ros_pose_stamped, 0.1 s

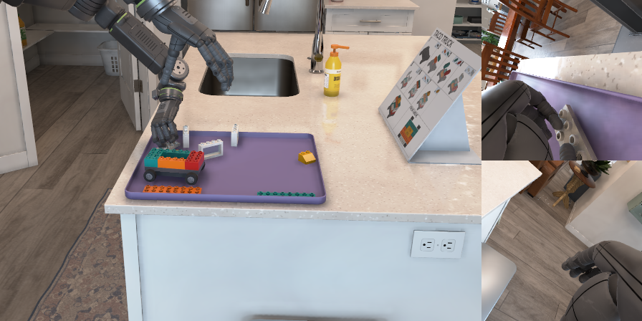R 576 -82 339, 0 0 -100, 100 0 0, 81, tips 13 -10 103, 18 89 104, 3 90 105, -11 90 102, -24 88 86. L 382 432 11, 32 -12 -94, 35 94 0, 9, tips 15 -24 90, 15 -55 92, 6 -37 63, -8 -34 56, -18 -33 50. Base. Camera 779 -954 588, -14 91 -40, 99 15 1
right_pose: {position: {x: 0.5757, y: -0.0816, z: 0.3389}, orientation: {x: -0.707, y: -0.707, z: 0.001, w: 0.000}}
right_gripper: {position: 0.0806}
right_thumb: {thumb_x: 0.0126, thumb_y: -0.0104, thumb_z: 0.1033}
right_index: {index_x: 0.0177, index_y: 0.0890, index_z: 0.1043}
right_middle: {middle_x: 0.0033, middle_y: 0.0896, middle_z: 0.1053}
right_ring: {ring_x: -0.0105, ring_y: 0.0899, ring_z: 0.1022}
right_little: {little_x: -0.0237, little_y: 0.0878, little_z: 0.0858}
left_pose: {position: {x: 0.3819, y: 0.4325, z: 0.0105}, orientation: {x: 0.174, y: 0.969, z: -0.030, w: 0.171}}
left_gripper: {position: 0.0092}
left_thumb: {thumb_x: 0.0146, thumb_y: -0.0241, thumb_z: 0.0900}
left_index: {index_x: 0.0146, index_y: -0.0551, index_z: 0.0918}
left_middle: {middle_x: 0.0056, middle_y: -0.0367, middle_z: 0.0627}
left_ring: {ring_x: -0.0084, ring_y: -0.0338, ring_z: 0.0555}
left_little: {little_x: -0.0181, little_y: -0.0330, little_z: 0.0501}
base: {forward: 0.0000, left: 0.0000, turn_left: 0.000}

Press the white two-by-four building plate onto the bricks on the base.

right_pose: {position: {x: 0.5757, y: -0.0814, z: 0.3388}, orientation: {x: -0.707, y: -0.707, z: 0.001, w: 0.000}}
left_pose: {position: {x: 0.3824, y: 0.4317, z: 0.0145}, orientation: {x: 0.174, y: 0.969, z: -0.031, w: 0.172}}
left_gripper: {position: 0.0100}
left_thumb: {thumb_x: 0.0146, thumb_y: -0.0237, thumb_z: 0.0904}
left_index: {index_x: 0.0144, index_y: -0.0556, index_z: 0.0922}
left_middle: {middle_x: 0.0056, middle_y: -0.0367, middle_z: 0.0628}
left_ring: {ring_x: -0.0077, ring_y: -0.0338, ring_z: 0.0552}
left_little: {little_x: -0.0180, little_y: -0.0330, little_z: 0.0499}
base: {forward: 0.0000, left: 0.0001, turn_left: 0.000}
